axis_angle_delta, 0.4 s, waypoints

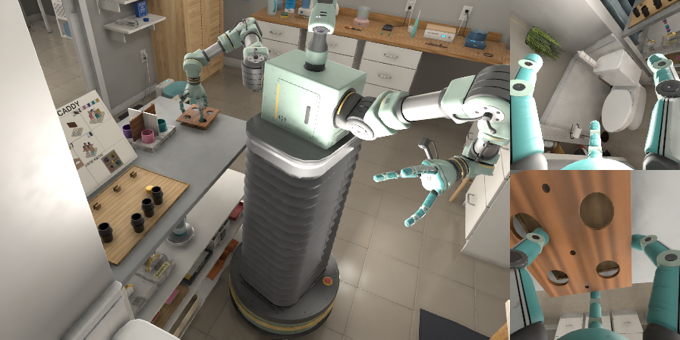R -14 -629 37, 0 0 -100, -35 -94 0, 118, tips 0 -72 147, 49 30 147, -61 36 147. L 197 396 321, 85 -48 -21, -53 -80 -29, 142, tips 0 82 147, 71 -41 147, -71 -41 147. Base. Camera 939 545 897, -60 -50 -63, -66 75 5

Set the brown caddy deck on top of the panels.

right position: 1.2 -0.3 6.5; rotation: -0.09 -0.10 -0.99 0.5; gripper: 10.3; thumb: 0.0 1.6 0.2; index: -1.8 -1.2 -0.1; middle: 1.8 -1.1 0.3
left position: 0.0 0.0 0.0
base: 0.0 0.0 0.0
